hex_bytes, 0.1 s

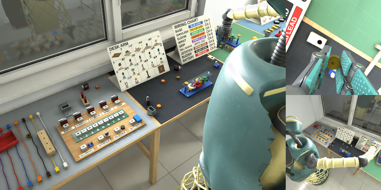R 586 877 1552, -1 100 -1, 78 0 -63, 21. Base. Camera 1017, 0 66 75, 100 0 0

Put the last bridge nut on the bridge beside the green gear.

8D67C48B48037F488CE55800800800
